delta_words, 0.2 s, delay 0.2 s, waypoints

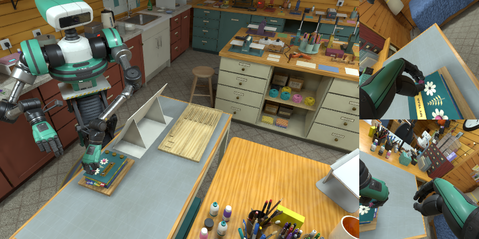R -494 699 673, 15 97 -20, 64 -25 -73, 4, tips 15 37 124, 23 56 126, 6 56 126, -10 40 66, -21 39 60. L -407 876 732, 2 100 0, 26 -1 97, 6, tips 15 -37 125, 24 -56 125, 6 -59 126, -10 -42 56, -22 -42 51. Base. Camera 977, 1 61 79, 100 -1 0

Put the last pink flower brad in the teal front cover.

R right 0t500500500i500499500m500499500r500500500l500499499 L left 2 down 5 tipaway 0 close 6t502484495i498506498m500509496r500500500l500500500 B500500500
